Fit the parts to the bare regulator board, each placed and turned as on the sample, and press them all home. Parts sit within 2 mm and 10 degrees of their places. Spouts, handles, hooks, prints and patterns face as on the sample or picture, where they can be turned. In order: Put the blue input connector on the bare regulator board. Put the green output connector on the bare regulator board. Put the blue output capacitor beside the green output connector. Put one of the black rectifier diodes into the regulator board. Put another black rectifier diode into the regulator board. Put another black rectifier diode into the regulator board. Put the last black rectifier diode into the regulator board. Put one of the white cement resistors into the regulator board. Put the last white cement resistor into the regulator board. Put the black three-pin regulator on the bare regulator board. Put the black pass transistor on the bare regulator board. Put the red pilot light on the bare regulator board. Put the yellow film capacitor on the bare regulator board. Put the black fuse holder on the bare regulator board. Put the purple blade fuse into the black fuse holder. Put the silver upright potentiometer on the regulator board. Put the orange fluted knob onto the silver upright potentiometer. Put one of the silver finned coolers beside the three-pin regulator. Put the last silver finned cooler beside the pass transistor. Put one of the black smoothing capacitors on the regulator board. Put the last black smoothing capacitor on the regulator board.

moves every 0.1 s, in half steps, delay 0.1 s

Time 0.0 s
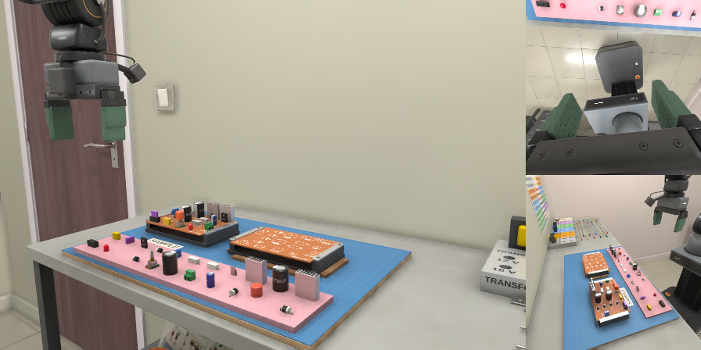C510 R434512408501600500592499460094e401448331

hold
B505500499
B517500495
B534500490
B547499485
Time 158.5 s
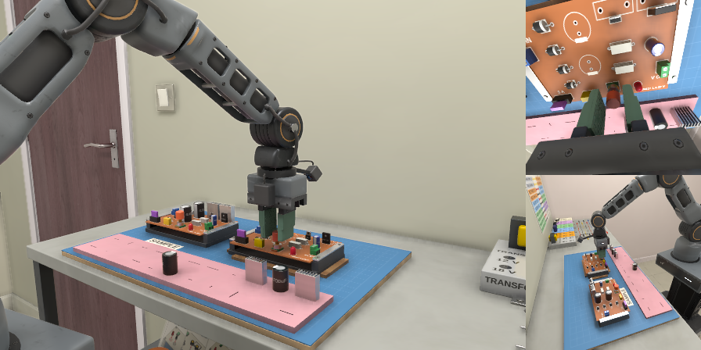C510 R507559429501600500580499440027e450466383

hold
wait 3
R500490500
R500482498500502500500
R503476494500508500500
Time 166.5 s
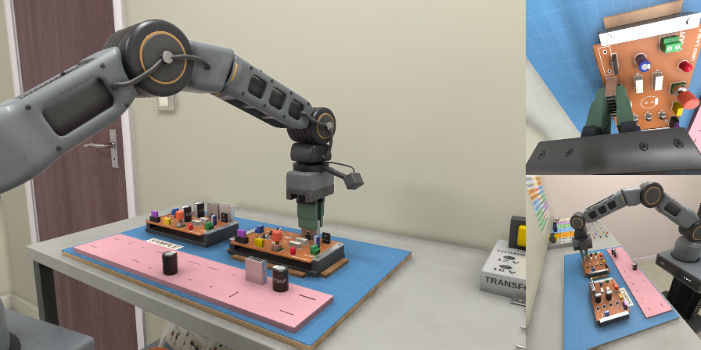C510 R524559445501600500439500420011e462484393

hold
hold
hold
hold
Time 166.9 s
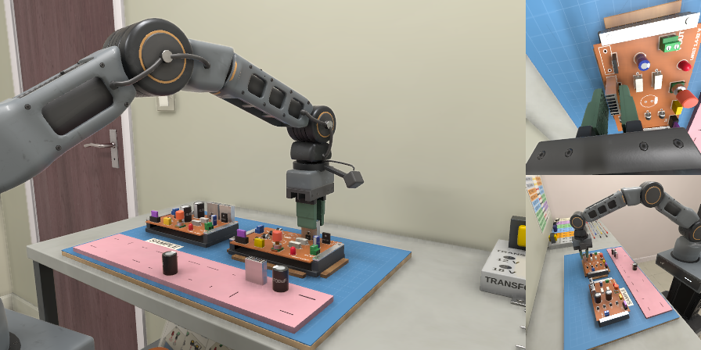C510 R524559445501600500439500420016e461484393

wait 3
R500490500
R500482500
R498474498
R495476493
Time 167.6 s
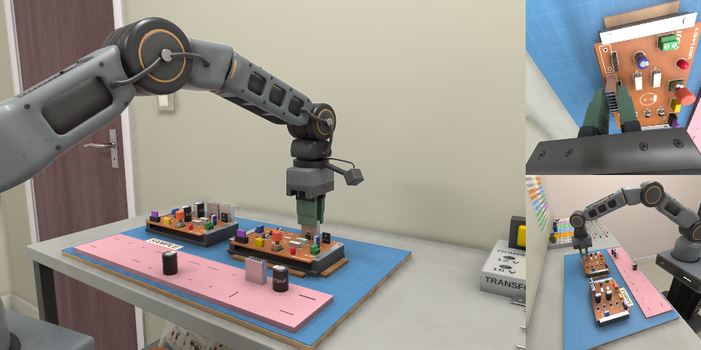C510 R524557445501600500439500420016e461483393

R484484476
R470496455500500500508
R452498431
R438500414
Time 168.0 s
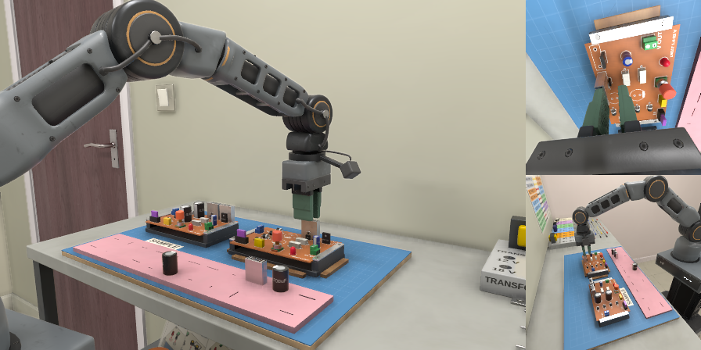C510 R521554440501600500439500420016e458477389

R431502403
R431508401
R435518407
R442528416
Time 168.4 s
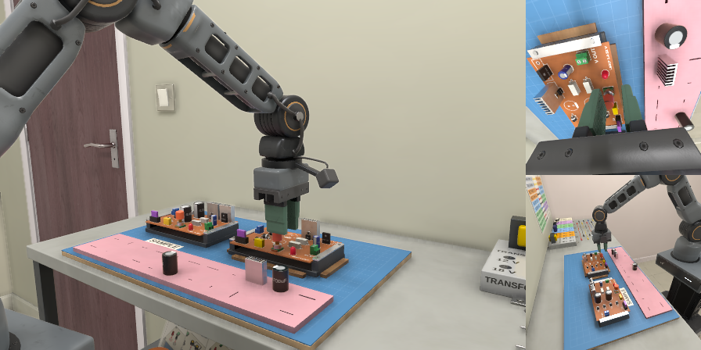C510 R507554421501600500440501420024e448462378

R458528438
R474520461
R488510483
R495504493
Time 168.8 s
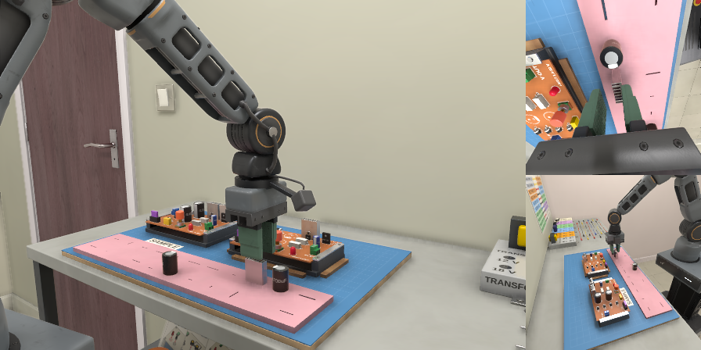C510 R498560408501600500440501420024e442457371

hold
R500500500
hold
R500508500
R500516500500500500494
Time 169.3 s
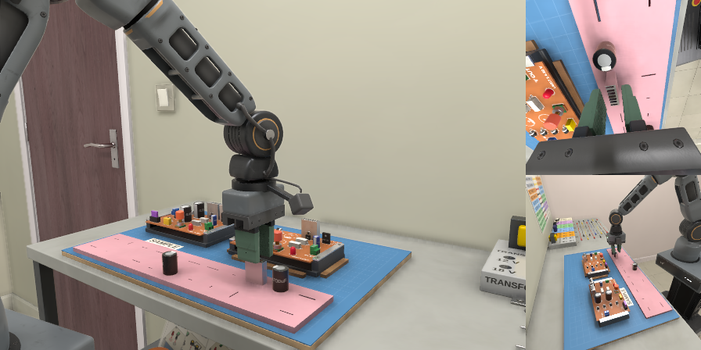C510 R497560407501600500440500420024e442457371

R500520500
R502518502
R500514500
R500508500
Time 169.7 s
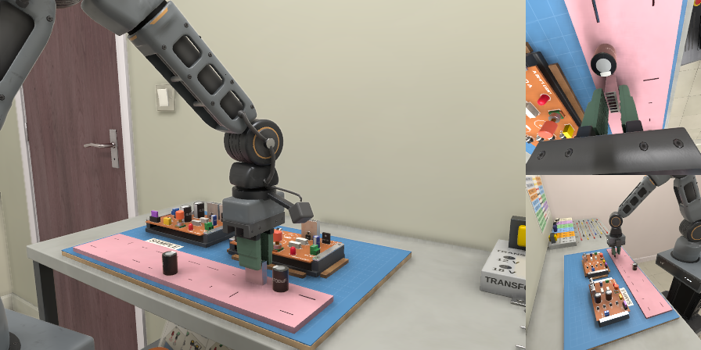C510 R497564407501600500440500420018e443458372

hold
hold
R500500500500502500482
R500500500
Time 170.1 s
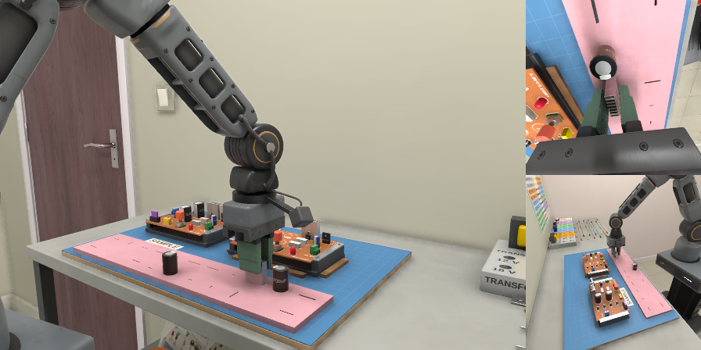C510 R497565407501600500440500420018e444458372

hold
hold
hold
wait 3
R500490500
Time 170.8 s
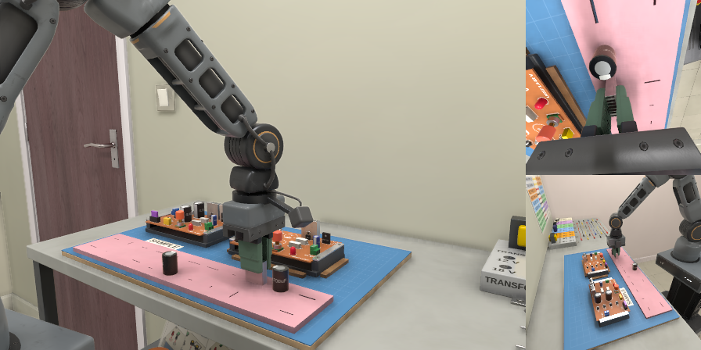C510 R497565407501600500439500421011e444458372

R500478500
R502456502
R506442505
R518436518
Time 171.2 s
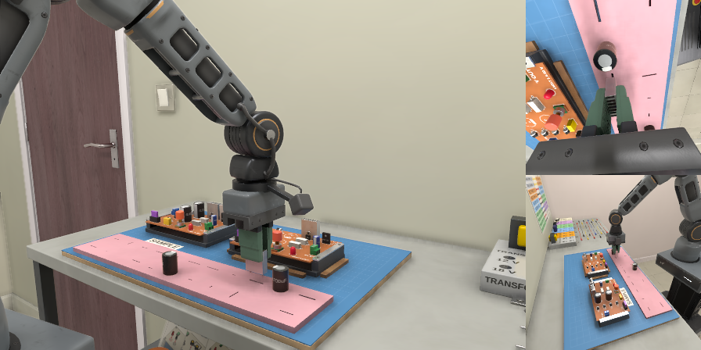C510 R497558407501600500439500421011e442457371

R537444534
R559462556
R575482572500498500500
R587494581500498500500
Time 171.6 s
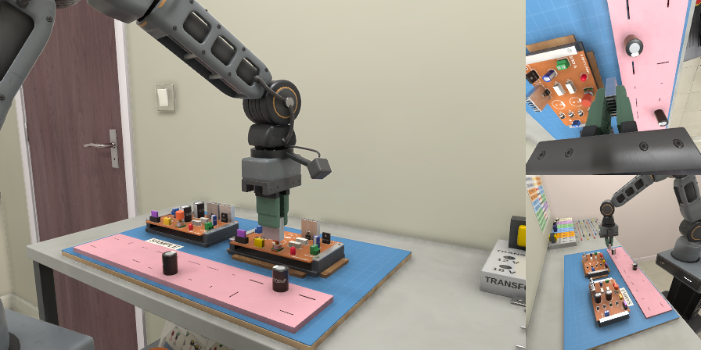C510 R506548416500600500439500421011e443458372

R590500583
R589502581
R581504574
R561512556
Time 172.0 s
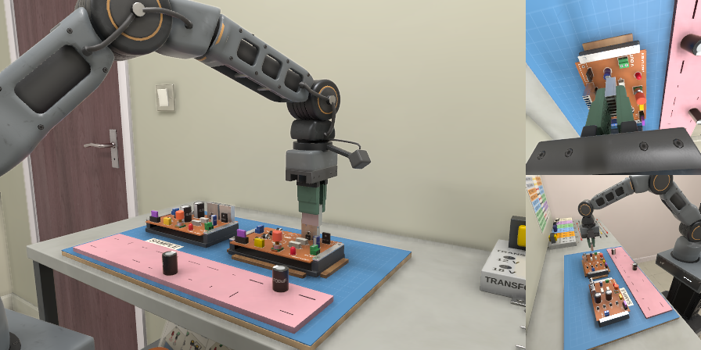C510 R525548432500600499439499420011e457472384

R541522538
R520534520
R507540507
R502534500
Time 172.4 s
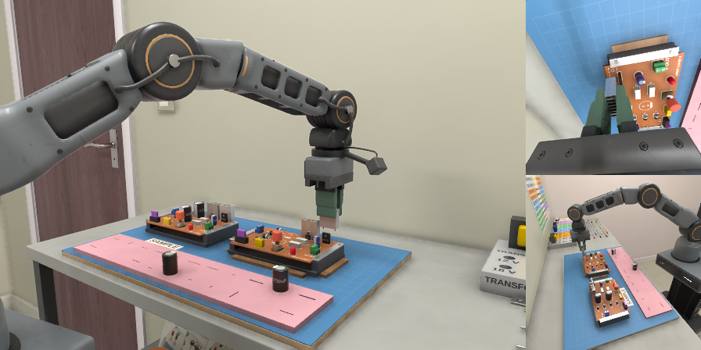C510 R532553439500600499439500420011e465486391

R500520498
R500510500
R500504500
hold
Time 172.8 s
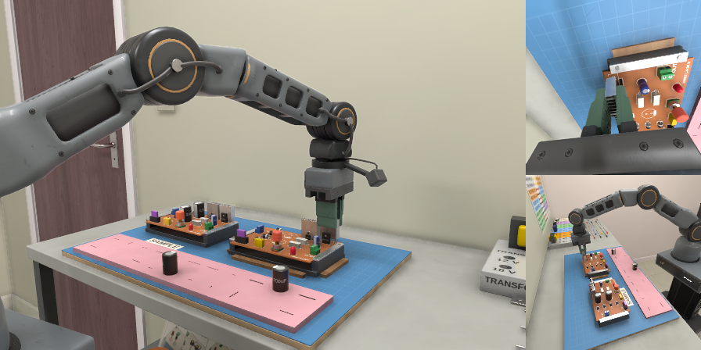C510 R533557439501600500439500420011e466487391

hold
R498498498
R496498496
R498500496
R500504498
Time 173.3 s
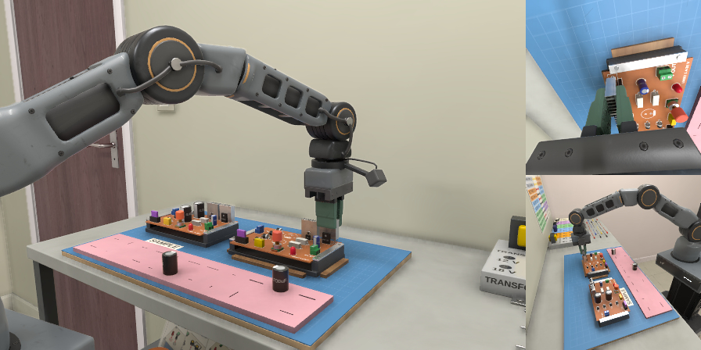C510 R532557439501600500439500420011e465486391

R500506500
R500508500
R498514500
R498520500
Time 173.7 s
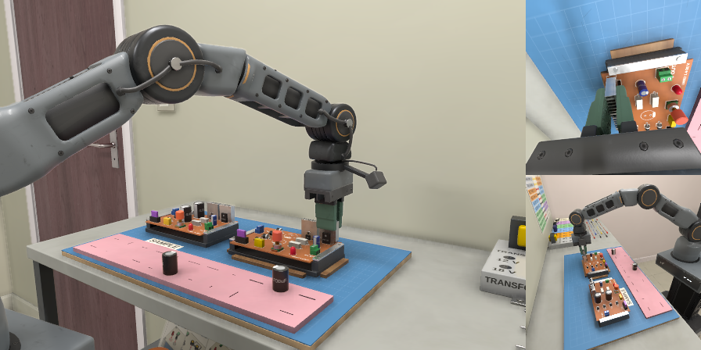C510 R532558438501600500439500420011e466487391

R498524500
R498528498
R498530498
hold
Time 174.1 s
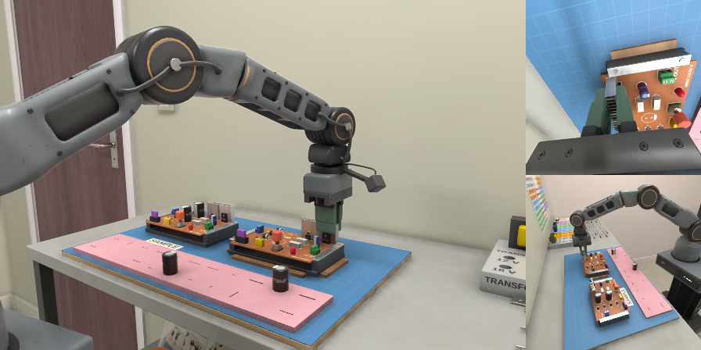C510 R532559439501600500439501420011e466487391

hold
R500516498
R500504500
R500500500
R500496500
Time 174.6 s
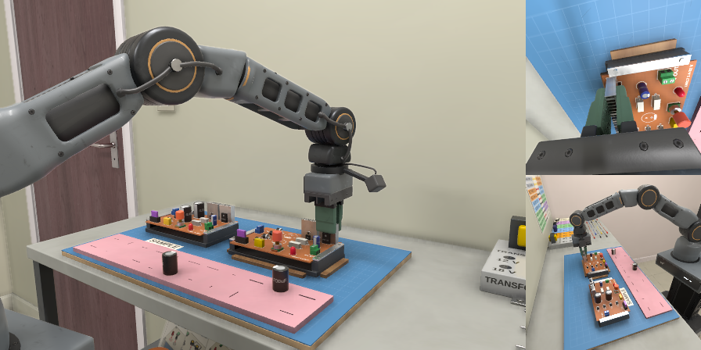C510 R532559439501600500439500420011e466487391

hold
hold
R500496500500500500510
R500496500500500500505
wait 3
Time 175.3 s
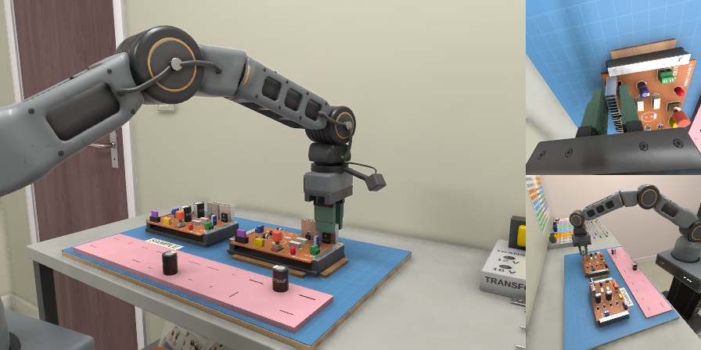C510 R532559439501600500439501420021e466486391

hold
hold
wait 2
R500490500
R500480498
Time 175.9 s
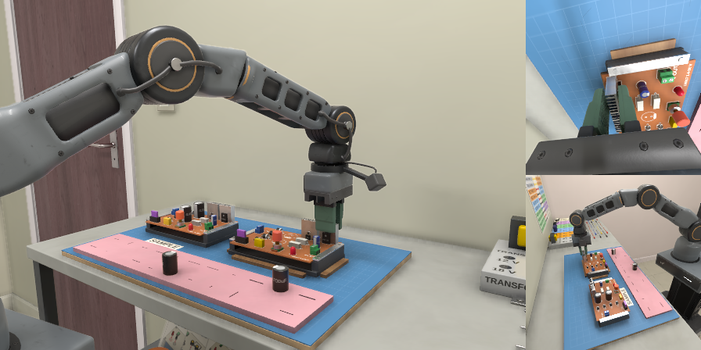C510 R532559439501600500439500420016e466487391

R498474498
R497478494500506500500
R488486483500522500500
R477494464500542500518
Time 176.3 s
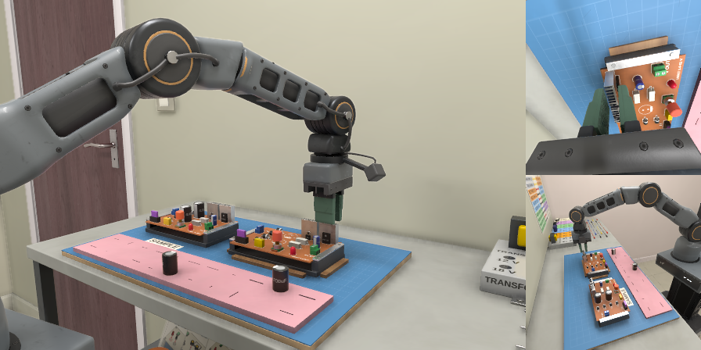C510 R532554438501600500437500423016e465485390

R465498444500562500500
R455498429500580500500
R449498423500590500500
R450500419500594502500
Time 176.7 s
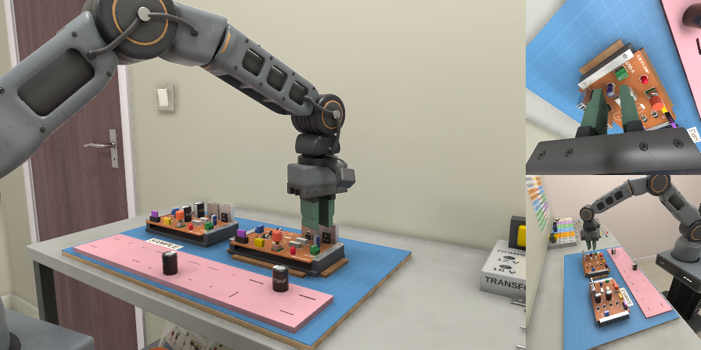C510 R524554426501600500408501461024e459473383

R450504419500594502500
R449510421498592502500
R451522425498586500500
R458532434498578500500
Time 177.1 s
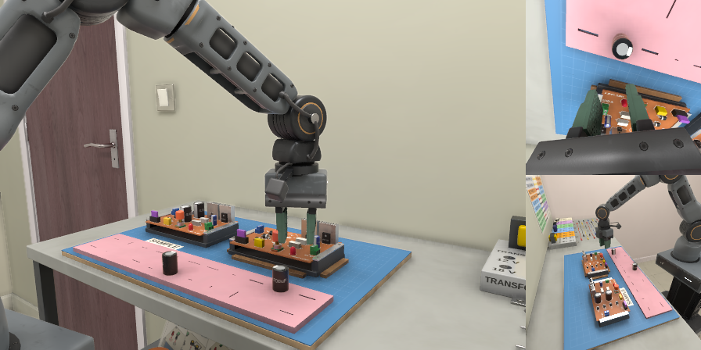C510 R513555409501600500403501526034e450462374

R469530451500558500500
R481520470500536500500
R489510485500518500500
hold
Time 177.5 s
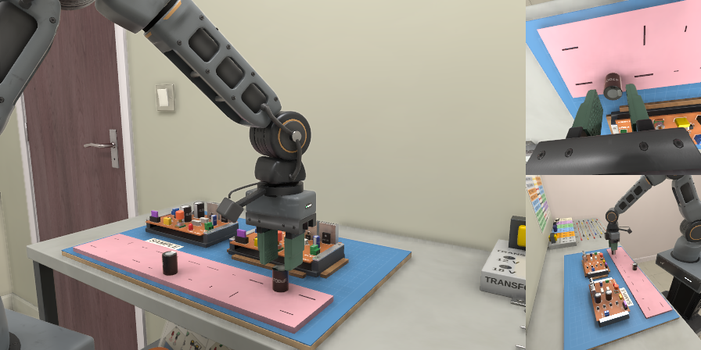C510 R507561400501600500420501559034e447459369

hold
hold
R502514500500498502500
R502526500500496502496
R502526500500496500500
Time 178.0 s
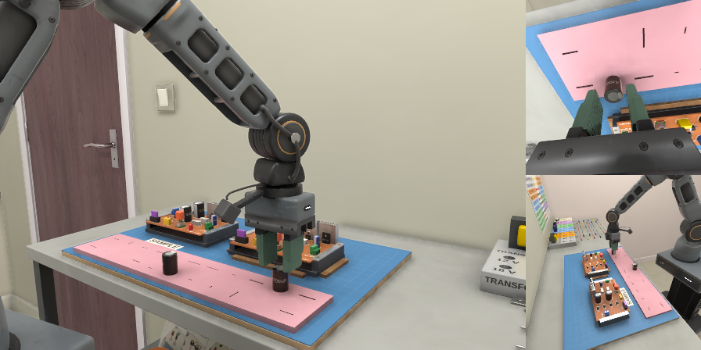C510 R507561400500600500420501560034e447459369

R500518502
R498512500500498500500
R500510500
hold
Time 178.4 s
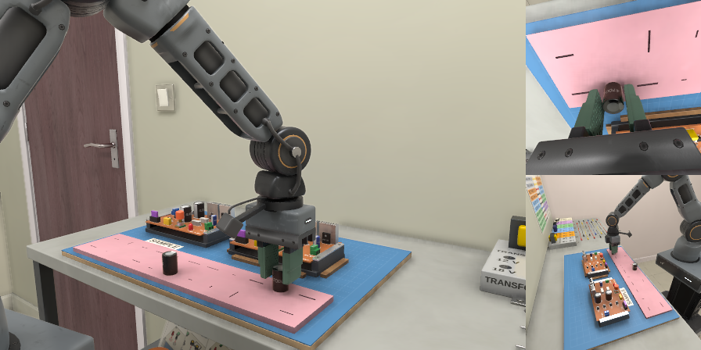C510 R507566400500600500419500558030e449461371

hold
R500500500500500500470
hold
hold
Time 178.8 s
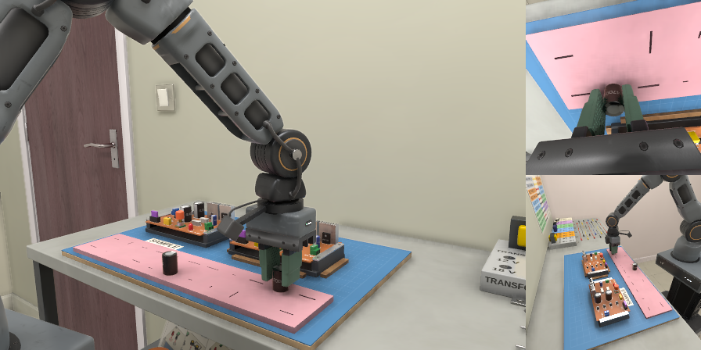C510 R507567400500600500418500558024e450461371

hold
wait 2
R500490500
R500476500
R500456502
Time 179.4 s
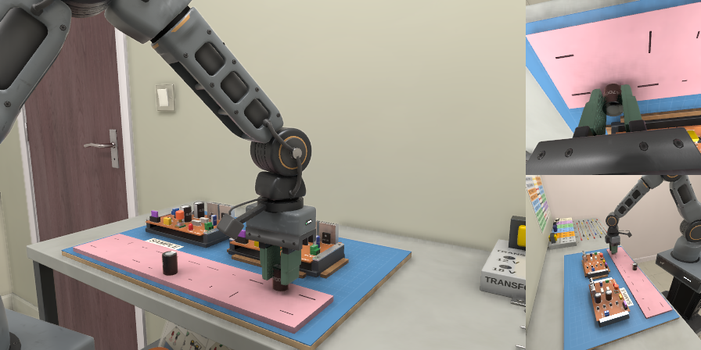C510 R507565400500600500418500558024e450461371

R501442506500496500500
R504436518500482500500
R505442535500468500500
R509458557500450500500
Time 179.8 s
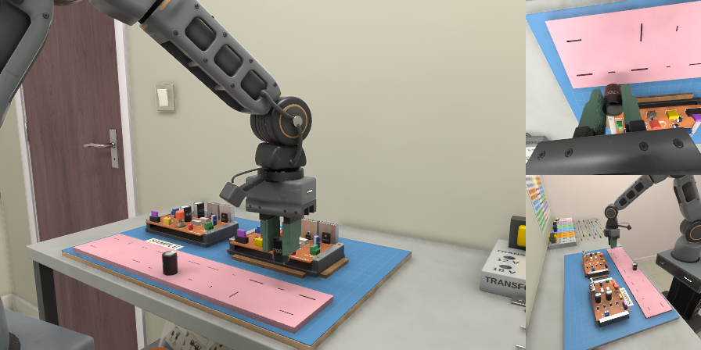C510 R507554402500600500414500551024e445458369

R511476573500434500500
R512492584500426500500
R512498586500422500500
R514500586500422500500
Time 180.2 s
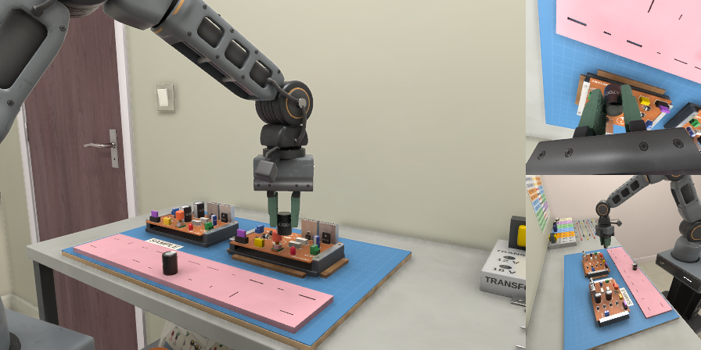C510 R510549418501600499400501506024e446460374

R514502586502422500500
R514502586502422500500
R512504586500424500500
R510514579500430500500
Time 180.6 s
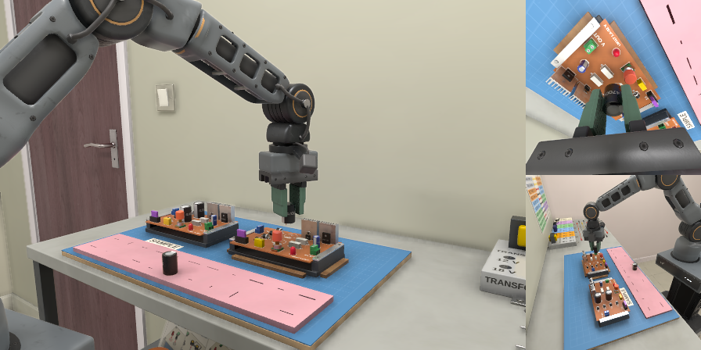C510 R513549436500600499413500451024e451468384

R510526567502438500500
R508536547502456500500
R503540526500474500500
R503534510
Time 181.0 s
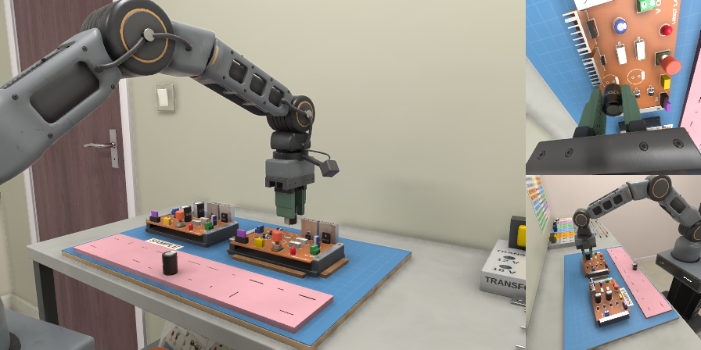C510 R515555448500600499438500422024e456477393

R502522502
hold
hold
R500500500
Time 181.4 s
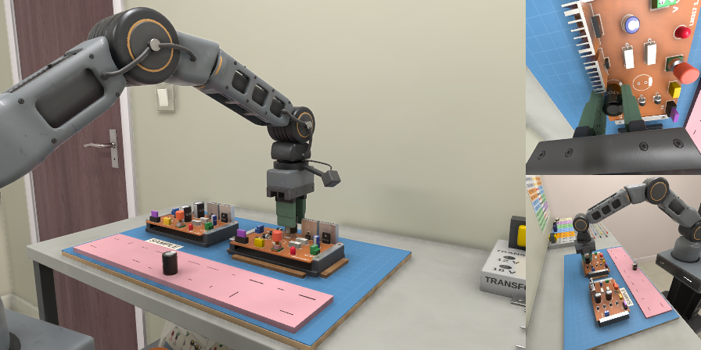C510 R515559449500600499439500420024e457480395

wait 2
R498502500
R498504500
R500506500
R500508500
R500514500
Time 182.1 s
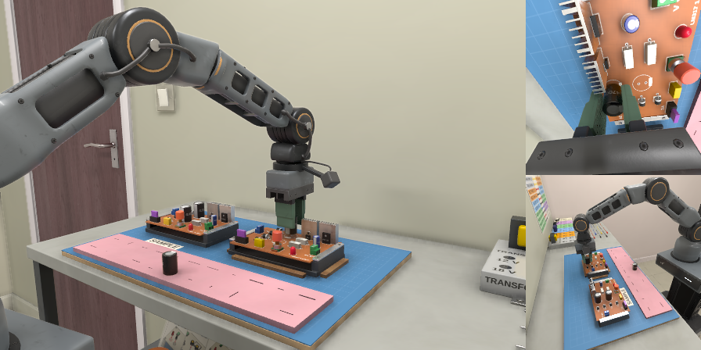C510 R515560449500600499440500420024e457480395

R500520498
R500524498500500500500
R500528498
R500524498
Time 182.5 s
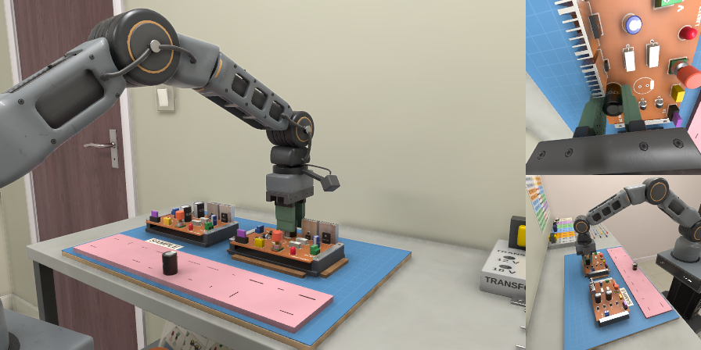C510 R515561449501600500440500420024e457481395

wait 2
R500512500
R500504500500500500510
R500502500500500500505
hold
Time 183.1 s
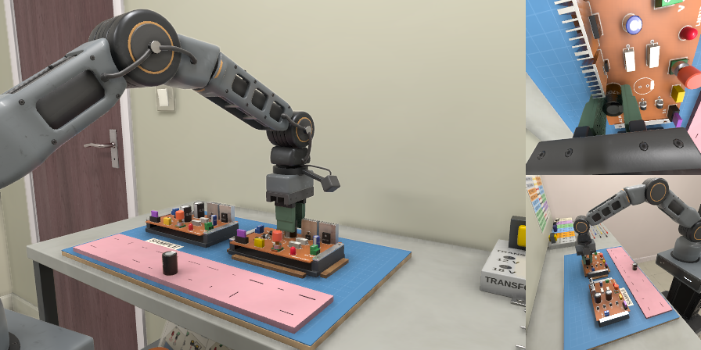C510 R515561449501600500440500420024e457481395

hold
hold
R500498500
hold
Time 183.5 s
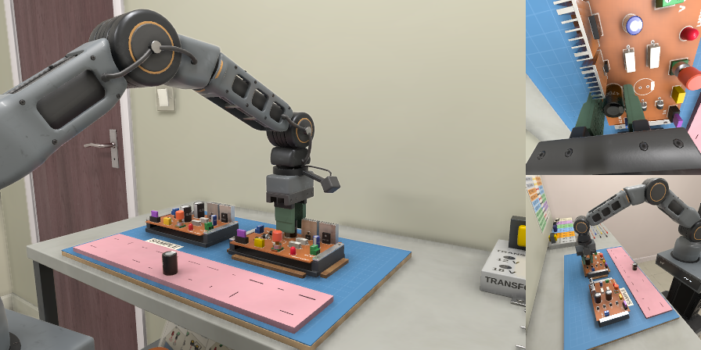C510 R515562449501600500440500420029e457481395

hold
hold
R500490500
R500480500
R500470500
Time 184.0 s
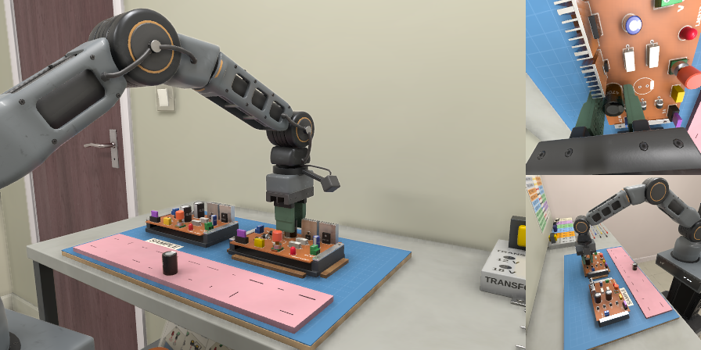C510 R515561449501600500440500420029e457480395

R496466498
R481474488
R460490476500500500506
R431498461
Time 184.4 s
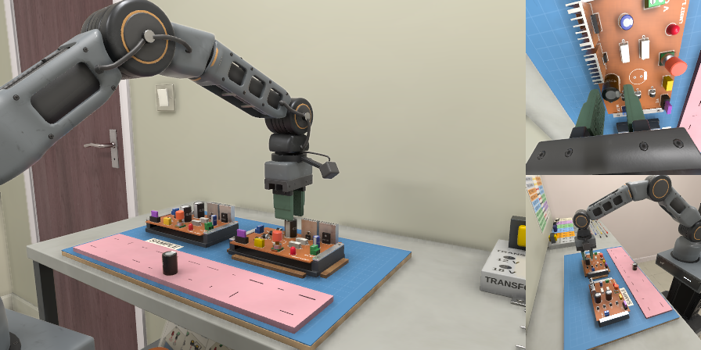C510 R513555448501600500440500420029e455477393

R407498447
R390498435
R386500433
R382504430
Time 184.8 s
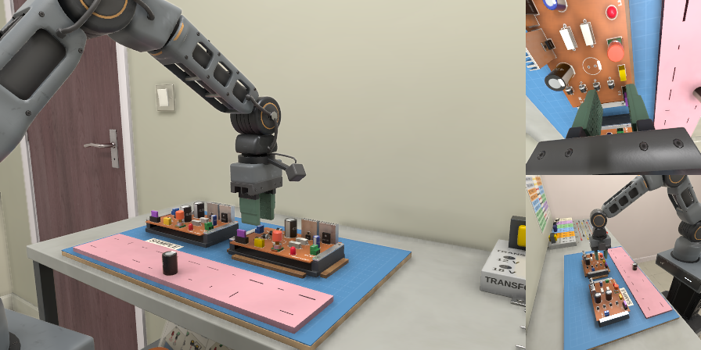C510 R495554438501600500440501420035e443463385

R384508433
R388518435
R401528442
R428528457
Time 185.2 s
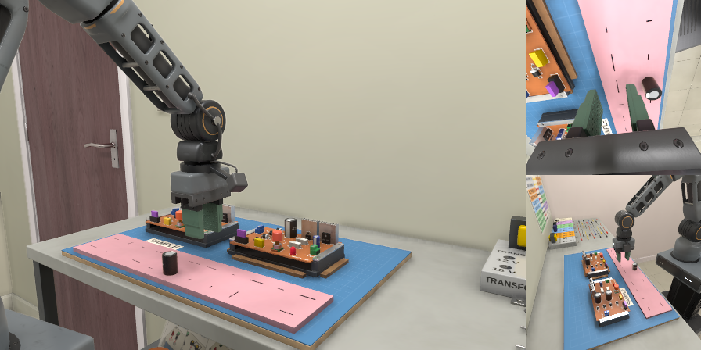C510 R471556424501600500440501420035e429453373

R454520474
R479510488
hold
hold
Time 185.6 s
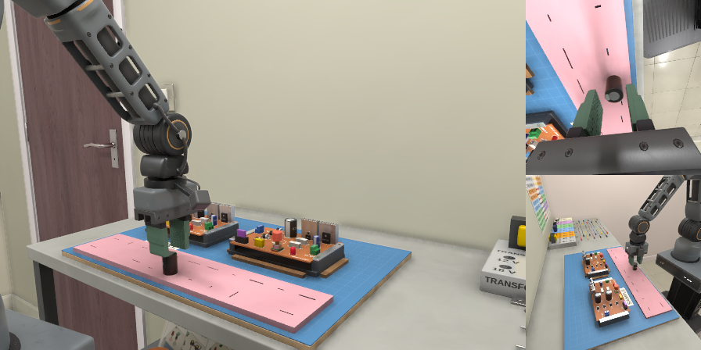C510 R460561418501600500440501420035e424451369

hold
hold
R500514500
R500526500500500500496
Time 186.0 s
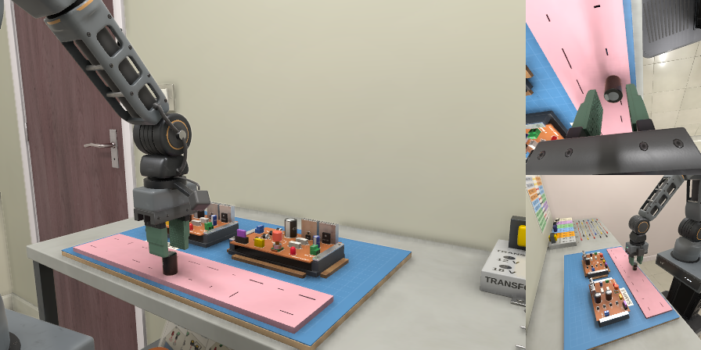C510 R460561418501600500440500420035e425451369

R500528500
R500520500
R500512500
R500508500
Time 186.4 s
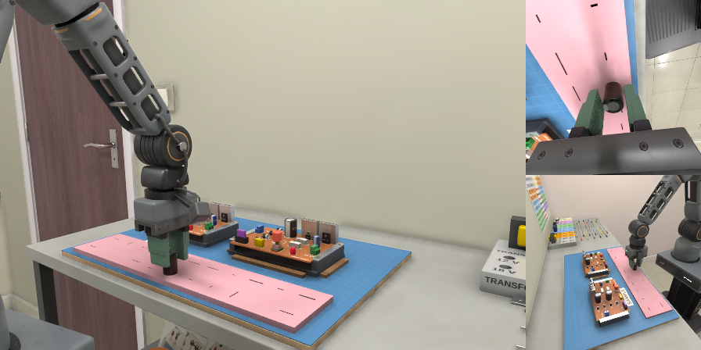C510 R460565418501600500440500420031e427452372

hold
hold
R500500500500500500470
hold
hold
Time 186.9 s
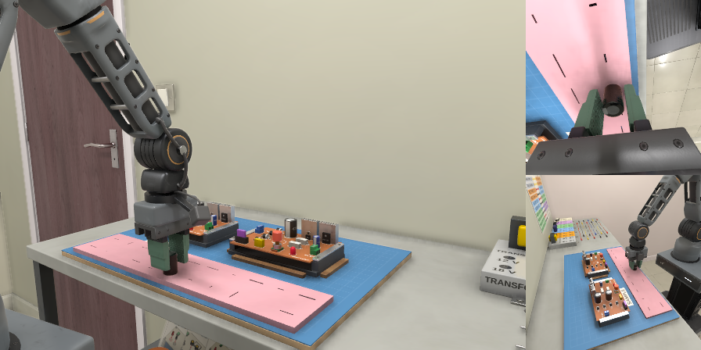C510 R460567418501600500440500420031e427453373

hold
hold
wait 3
R500490502
R500478502
